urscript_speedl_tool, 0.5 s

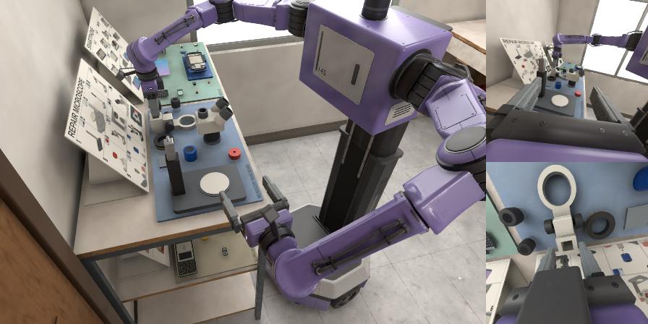R -315 664 958, 0 100 0, 25 0 -97, 47. L 5 540 464, -42 0 91, 91 0 42, 94. Base. Camera 1607, 0 70 72, 100 0 0

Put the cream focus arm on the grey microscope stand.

speedl(in_tool([-0.001, -0.002, 0.001, 0.00, 0.00, 0.00]), a=5) # right
rq_move(93) # right
speedl(in_tool([0.000, 0.000, 0.000, 0.00, 0.00, 0.00]), a=5) # left
rq_move(0) # left
set_base([0.000, 0.000, 0.000])
